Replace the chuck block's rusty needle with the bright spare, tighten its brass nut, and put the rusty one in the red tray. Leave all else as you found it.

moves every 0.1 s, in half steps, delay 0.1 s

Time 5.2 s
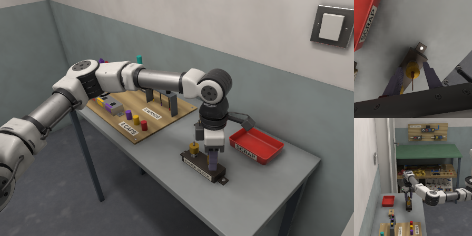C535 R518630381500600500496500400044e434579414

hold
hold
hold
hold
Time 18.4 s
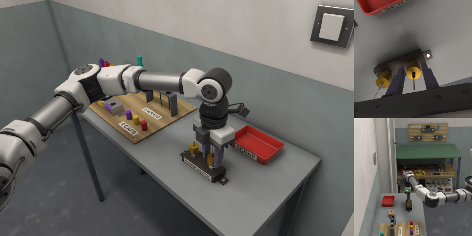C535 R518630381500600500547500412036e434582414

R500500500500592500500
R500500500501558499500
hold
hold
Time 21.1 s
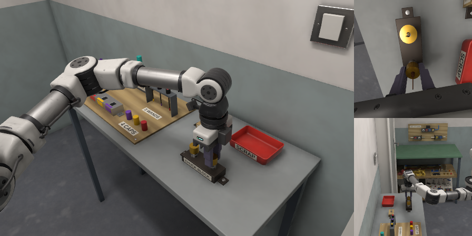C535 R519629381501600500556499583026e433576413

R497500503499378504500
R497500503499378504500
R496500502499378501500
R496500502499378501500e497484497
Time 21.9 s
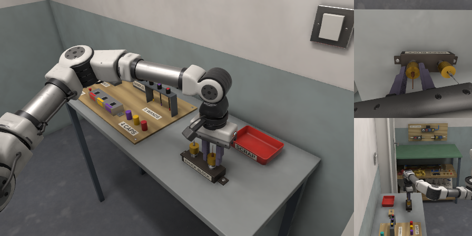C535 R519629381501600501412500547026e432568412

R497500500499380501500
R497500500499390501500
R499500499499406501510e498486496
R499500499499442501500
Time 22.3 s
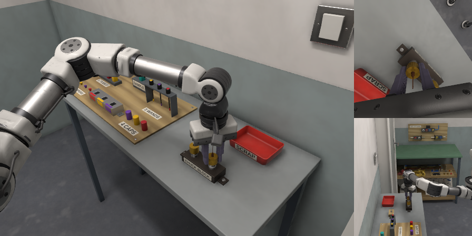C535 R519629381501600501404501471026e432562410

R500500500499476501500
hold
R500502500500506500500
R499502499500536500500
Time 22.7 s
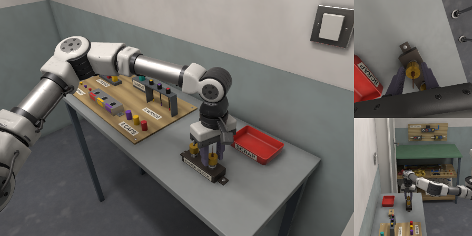C535 R519629381500600500411500454036e432562410

R500500500499570499500
R500500500499598499500
R500500500500612500500
R500500500500618500500
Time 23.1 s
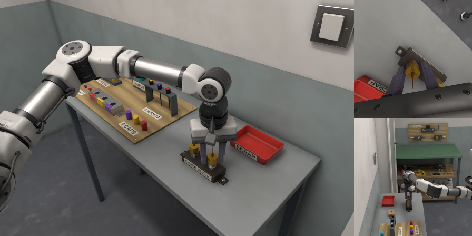C535 R518629381500600500400500504036e432565411

R500500500500620500500
R500500500499620499500
R500500500499620499500
R500500500499620499500
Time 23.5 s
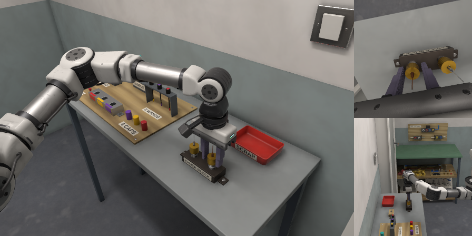C535 R518629381500600500436500577036e433569412

R500500500501620499500
R500500500500620500500
R500500500500620500500
R500500500499620499500
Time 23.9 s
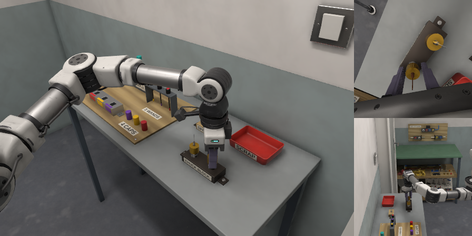C535 R518629381500600500503500600036e433574413

R500500500499620499500
R500500500499620499500
R500500500500620500500
R500500500500620500500
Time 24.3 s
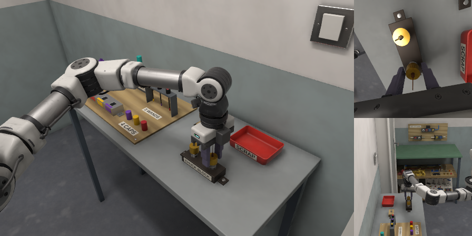C535 R519629381500600500576500564036e433577413

R500500500500620500500
R500500500499620499500
R500500500499620499500
R500500500499620499500
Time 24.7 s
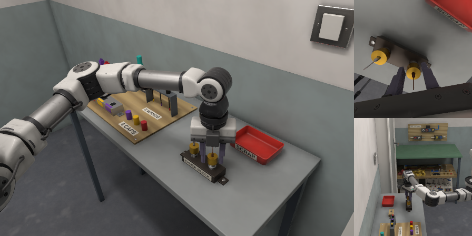C535 R518629381500600500597500476036e434580414

R500500500501620499500
R500500500501620499500
R500500500500618500500
R500500500500608500500
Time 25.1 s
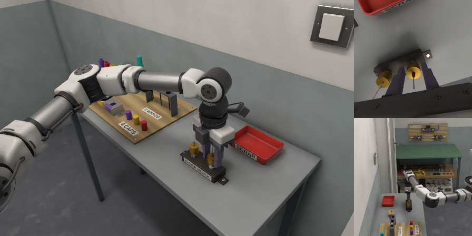C535 R518629381500600500547500412036e434582414

R500500500500592500500
R500500500500558500500
hold
R500500500500504500500
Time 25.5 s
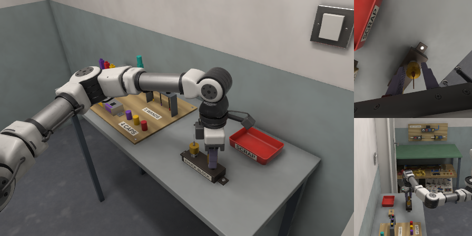C535 R518629381500600500497500400036e434584414

R500500500500500500477
hold
hold
hold
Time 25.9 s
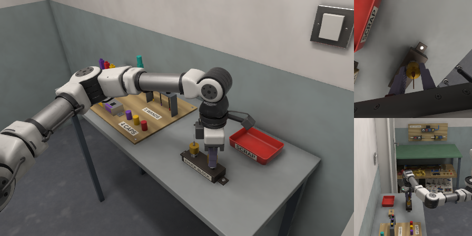C535 R518629381500600500495500400027e434584414

hold
hold
R500500503500464500500
R500500503500426500500
R500498503500398500500e500498500
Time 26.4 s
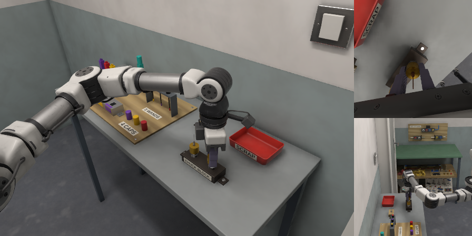C535 R518629381500600500502500400026e434584414

R500498503501386501500
R500498503501380501500
R500498503501378501500
R500498503501378501500
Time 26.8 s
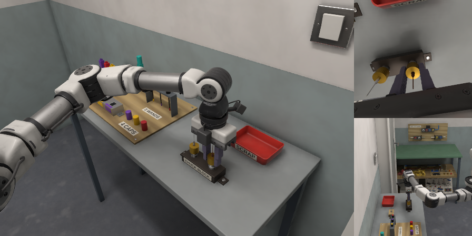C535 R519629381500600500570500428026e434583414

R500498503501378501500
R499498504500378503500
R499496504500378503500
R499496504500378503500
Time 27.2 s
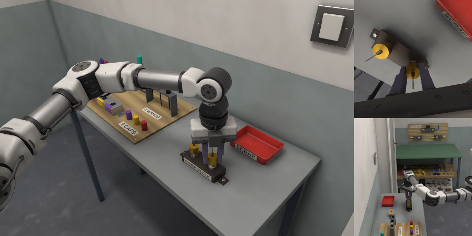C535 R519629380501600500600499503026e433579414

R497496503500378503500e499488499
R497496503500378503500
R497496503500378503500
R497496503500378503500
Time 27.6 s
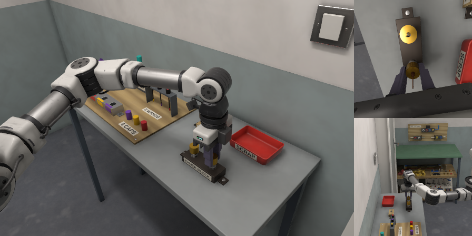C535 R519629381501600500556499583026e433577413

R497496503500378503500
R497496503500378503500
R497494503499378501500
R497494500499378501500
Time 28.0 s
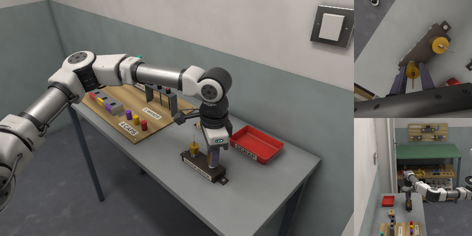C535 R519629381501600501476499597026e433572413

R497494500499378501500e498482496
R497494500499378501500
R497494500499378501500
R497494500499378501500
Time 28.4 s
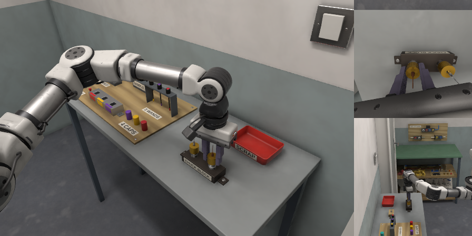C535 R519629381501600501412500547026e432568412

R497494500499380501500
R497494500499388501500
R499494499499404501500
R500494500499442501500
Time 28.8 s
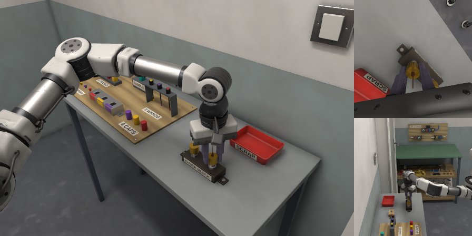C535 R519629381501600501404501471026e432563410

R500494500499476501500
hold
hold
R500494500499500501510
hold
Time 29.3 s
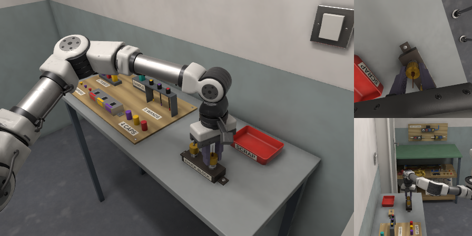C535 R519629381500600501411501454026e432561409

hold
hold
R499500499499506501500
R497502500500536500500
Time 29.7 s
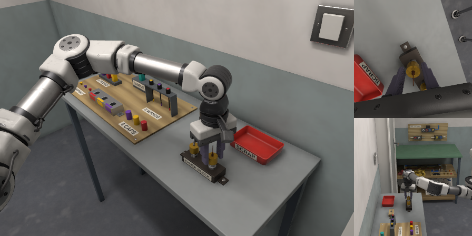C535 R519628381500600500411500454036e432560409

R499500501500570500500
R500502500500598500500
R501502499499612499500
R500502500499618499500
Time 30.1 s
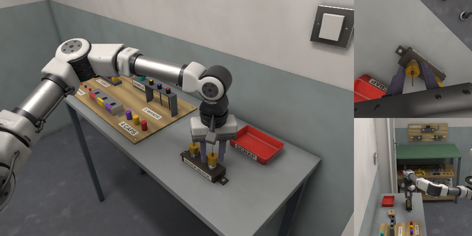C535 R519628381500600500400500494036e432563410

R499500501500620500500
R500500500500620500500
R501500499499620499500
R500500500499620499500
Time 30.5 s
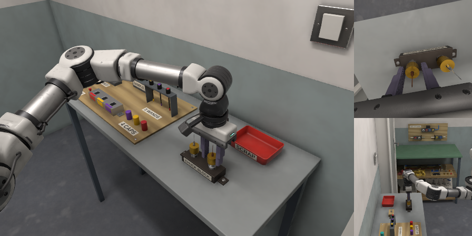C535 R518628381500600500436500577036e433568412

R500502500500620500500
R500502500500620500500
R500500500499620499500
R499500501499620499500
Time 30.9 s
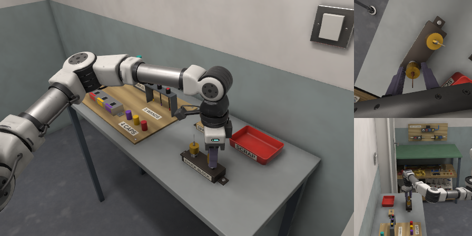C535 R519628381500600500514500599036e433573413

R500500500499620499500
R501502499500620500500
R500502500501620499500
R500500500500620500500
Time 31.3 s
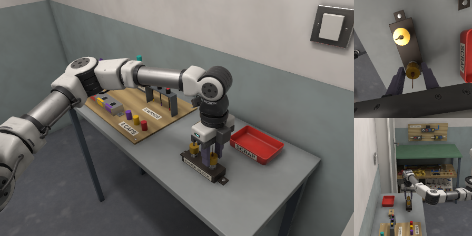C535 R519628381500600500577500564036e433577413

R500500500499620499500
R500500500499620499500
R499502501500620500500
R500500500500620500500
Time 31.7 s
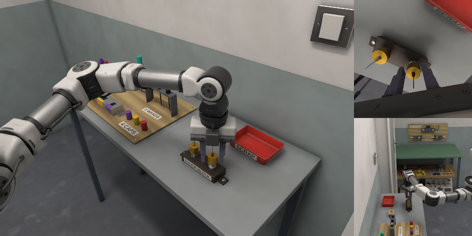C535 R518629381500600500597500476036e434580414

R501500499500620500500
R500500500499620499500
R500502500499618499500
R499502501500608500500
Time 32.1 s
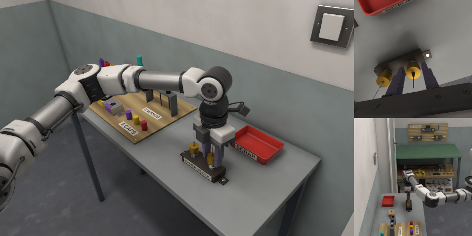C535 R518629381500600500547500412036e434582414

R500500500501592499500
R500500500500558500500
R500500500
R500500500500504500500
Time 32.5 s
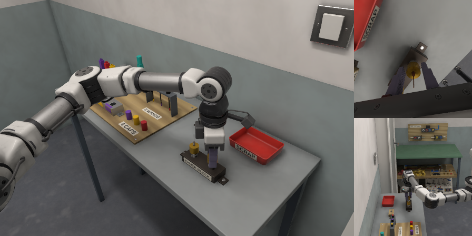C535 R518629381500600500495500400036e434584414

R500500500500500500477
hold
hold
hold
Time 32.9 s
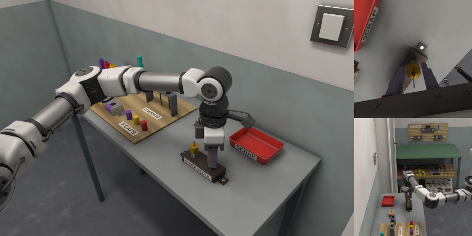C535 R518629381500600500495500400036e434584414

hold
hold
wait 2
R500500503501464499500e500502500
R500498503500426500500
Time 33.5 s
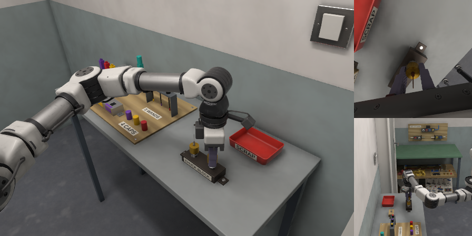C535 R518629381500600500495500400026e434584414

R500498503501398501500
R500498503501386501500
R500498503501380501500
R500498503501378501500e501490499
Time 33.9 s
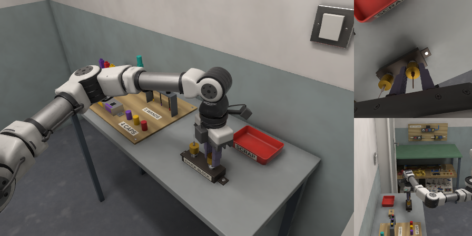C535 R518629381500600500544500410026e434583414

R500498503501378501500
R500498503501378501500
R499496504500378503500
R499496504500378503500
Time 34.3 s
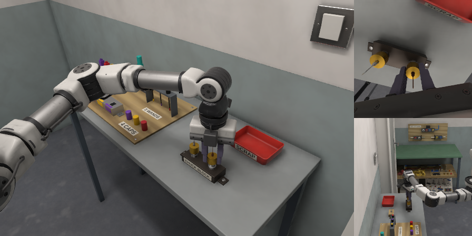C535 R519629380501600500596499472026e434581414

R499496504500378503500
R497496503500378503500e499488499
R497496503500378503500
R497496503500378503500
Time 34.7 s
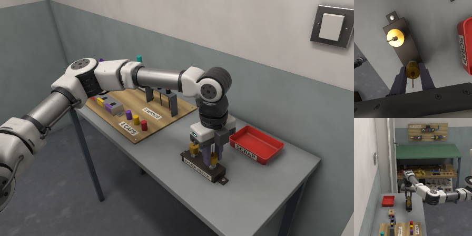C535 R519629381501600500579499561026e433577414

R497496503500378503500
R497494503499378504500
R497494503499378504500
R496494502499376501500
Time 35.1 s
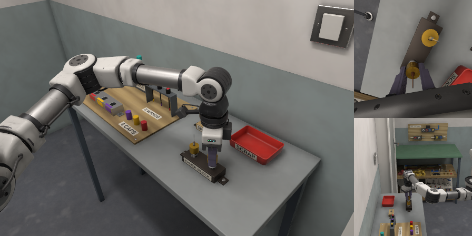C535 R519629381501600501508499600026e433574413

R497494500499378501500
R497494500499378501500e498480496
R497494500499378501500
R497494500499378501500
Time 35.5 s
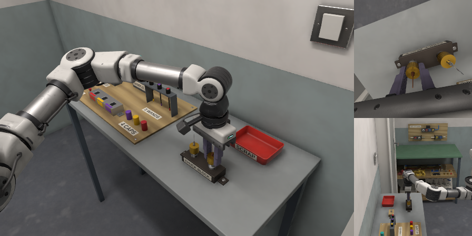C535 R519629381501600500431500572026e433569412

R499496501500378503500
R500498500501382501500
R500498500501392501500
R500498500500408500500e500486494
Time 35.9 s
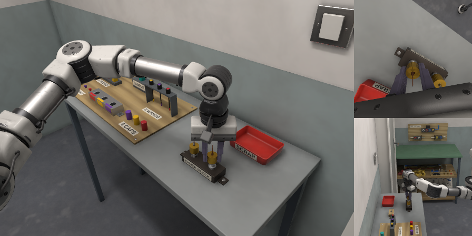C535 R518628381500600500400500496026e432564410

R500498500500442500500
R500500500500476500500
hold
hold
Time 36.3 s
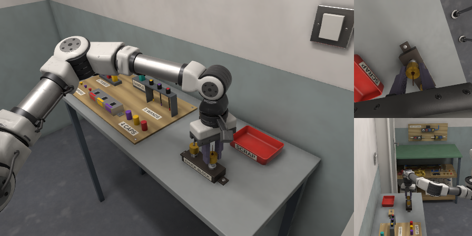C535 R518628381500600500411500454026e432562410

R500498500
R500492500
R500484500
R500474500
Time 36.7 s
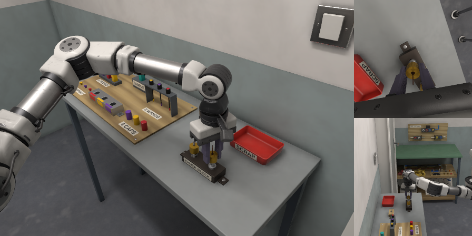C535 R518627381500600500411500454026e432561410

R500464500e500498500
R500454500e500508503
R500448500e500502500
R500448500
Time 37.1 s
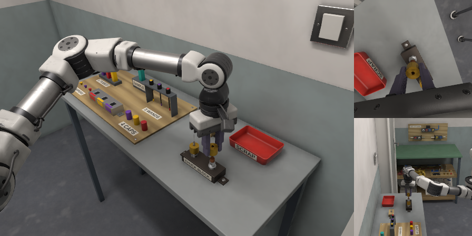C535 R518619381500600500411500454026e432561410

R500458500
R500472500
R500486500
hold
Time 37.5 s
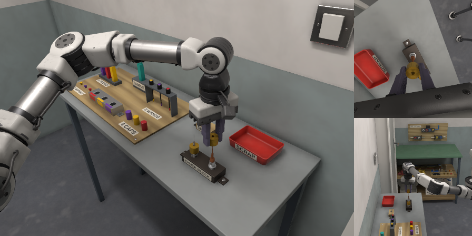C535 R518612381500600500411500454026e431559409

hold
hold
R499500499500512500500
R496500496500528500500
R491500492500556500500
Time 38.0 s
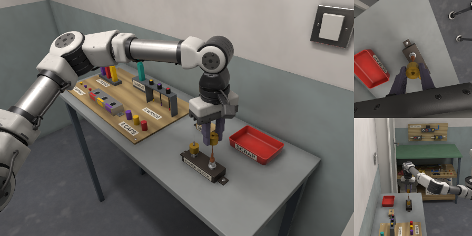C535 R518611381500600500410500456026e431558408

R488500489500580500500
R486500486499596499500
R484498485499602499500
R484500485500606500500
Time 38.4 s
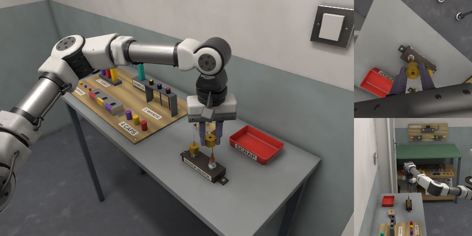C535 R516611379500600500400500505026e431562410

R484498485500608500500
R484500485500608500500
R484498485499606499500
R484500485500606500500
